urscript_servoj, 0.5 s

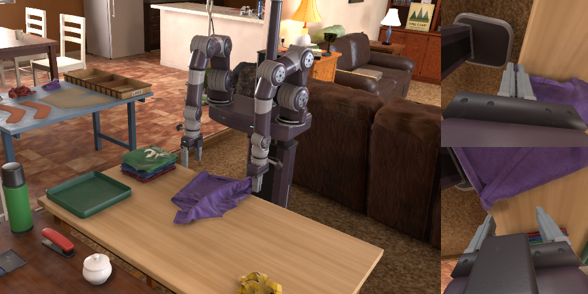R joints -12 9 62 99 -1 9 -78, 322 -134 900, 0 0 -100, 100 1 0, 78. L joints -12 -4 96 90 -2 -2 -76, 229 152 833, 0 0 -100, 100 1 0, 7. Torso joints 787. Base. Camera 1603 943 1711, -74 -53 -40, -60 80 5
servoj([-0.2091, 0.1649, 1.0774, 1.7359, -0.0158, 0.1593, -1.3599]) # right
rq_move(43) # right
servoj([-0.2106, -0.0686, 1.6793, 1.5638, -0.0332, -0.0336, -1.3179]) # left
rq_move(237) # left
set_torso([0.787])
set_base([0.000, 0.000, 0.0000])

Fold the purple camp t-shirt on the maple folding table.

servoj([-0.3836, 0.3921, 0.8994, 1.4415, -0.0072, 0.4030, -1.1943]) # right
rq_move(27) # right
servoj([-0.2101, -0.0695, 1.6805, 1.5629, -0.0317, -0.0328, -1.3199]) # left
rq_move(244) # left
